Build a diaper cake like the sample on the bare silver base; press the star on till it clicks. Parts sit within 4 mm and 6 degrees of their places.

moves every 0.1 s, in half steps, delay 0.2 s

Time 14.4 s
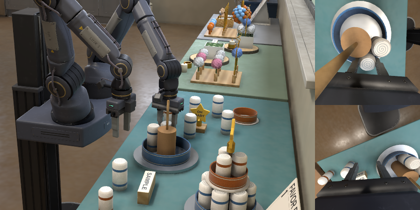C522 R478664595500600500549500587055e424549597 L517678634500600500414500551046e484566681

hold
hold
L498496502
L498482502
L500464502
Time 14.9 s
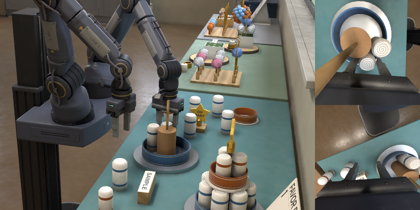C522 R478664595500600500549500587055e424549597 L517678634500600500414500551055e484566681

L503446506
L504438518500502500500
L515448543500506500500
L526464570500510500521
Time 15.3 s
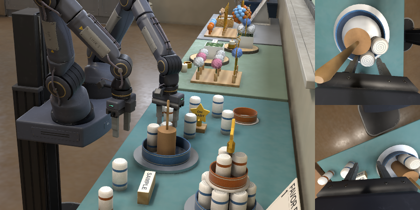C522 R478664595500600500549500587055e424549597 L518670635500600500414500551055e481562686

L536482593500518500500
L541490602500526500500
L542496608502530500500
L540498608502530500500
